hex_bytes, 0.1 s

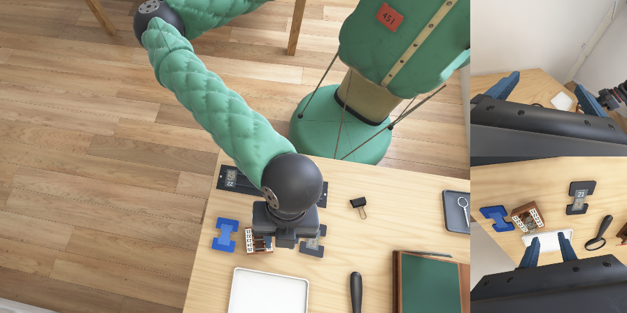R 58 575 20, -1 93 -36, 100 -1 -5, 36. L 345 428 -172, -90 7 -42, -43 -18 88, 110. Camera 675, -6 94 34, 100 6 0

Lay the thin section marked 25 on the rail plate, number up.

7FC77E8267E07C87A7AB8800801801800800800000
